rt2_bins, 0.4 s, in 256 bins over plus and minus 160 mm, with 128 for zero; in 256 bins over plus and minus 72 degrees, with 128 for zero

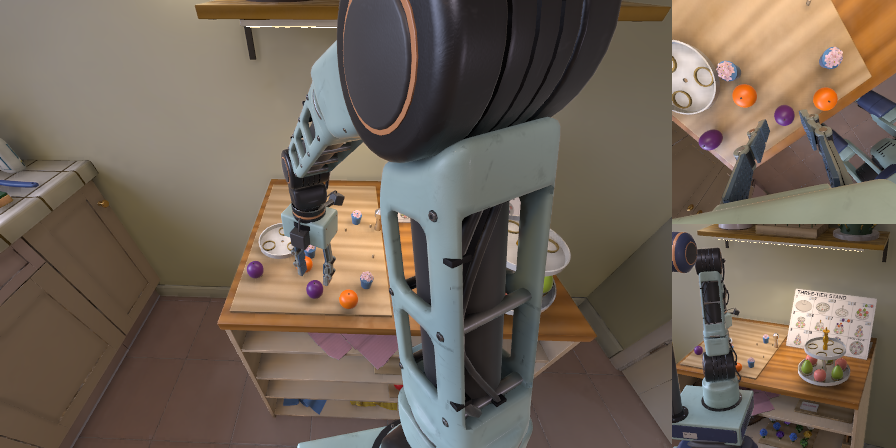R 418 108 96, 0 0 -100, -56 -83 0, 55. Base. Camera 3 122 620, 73 -11 -67, -15 -99 0

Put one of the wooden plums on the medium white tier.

0 128 129 125 128 128 128 153 128 128 128
